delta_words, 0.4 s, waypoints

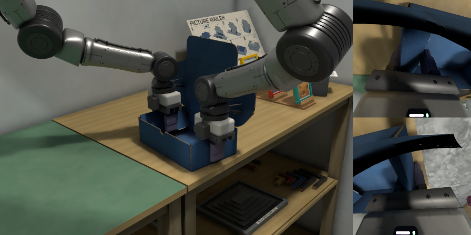R 85 463 910, 0 100 1, 61 1 -79, 16. L -42 447 1075, 1 100 -1, 61 -2 -79, 44. Base. Camera 488, -1 37 93, 100 2 0

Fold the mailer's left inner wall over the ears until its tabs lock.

R down 4 near 1 tipaway 0 L left 2 down 13 away 1 tipaway 1 close 10 B500500500
